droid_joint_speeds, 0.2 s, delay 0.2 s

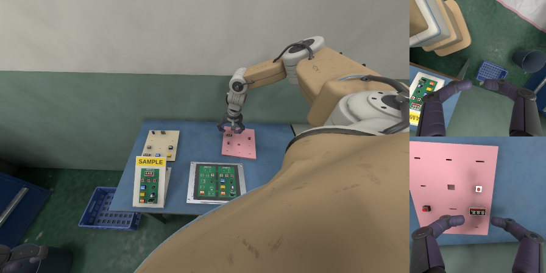R joints 81 56 -118 79 -54 1 74, 365 -467 46, 0 0 -100, 75 67 0, 44, tips 0 -30 129, 0 30 130. L joints 109 43 -118 124 -70 3 60, 320 287 200, 0 0 -100, 31 95 0, 19, tips 0 18 130, 0 -17 130. Torso joints 597. Base. Head -40 53. Camera 74 -49 659, 46 -39 -80, -64 -77 0

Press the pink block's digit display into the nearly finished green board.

[-0.18, -0.10, 0.00, -0.19, 0.15, 0.02, -0.04, 0.65, 0.000, 0.000, 0.000, 0.000, 0.000, 0.000, 0.00, 0.00, 0.00, 0.00, 0.00, 0.00, 0.00, 0.85, 0.000, 0.000, 0.000, 0.000, 0.000, 0.000, 0.000, 0.000, 0.000, 0.00, 0.00, 0.00]
